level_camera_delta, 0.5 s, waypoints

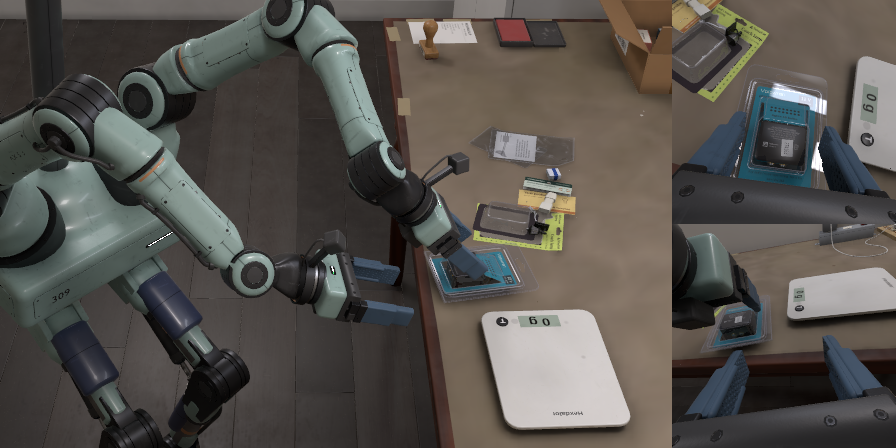R 103 967 1045, 93 34 17, 18 0 -98, 78. L 219 973 1151, 66 74 11, 18 -2 -98, 76. Camera 1034, 1 63 78, 100 -2 0

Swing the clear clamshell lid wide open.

R532500545 L518492534465513523484
